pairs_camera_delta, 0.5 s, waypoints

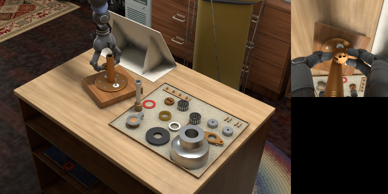R -185 -142 1895, 3 80 59, 72 -43 55, 37, tips 0 -30 158, 15 29 160, -15 29 160. Base. Camera 1175, 0 -78 -62

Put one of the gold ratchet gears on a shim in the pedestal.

position x=-1 y=+7 z=+5 grip=-15 thumb thumb_x=+0 thumb_y=+7 thumb_z=-2 index index_x=+0 index_y=-7 index_z=-2 middle middle_x=+0 middle_y=-6 middle_z=-2 | base forward=+0 left=+0 turn_left=+0.0
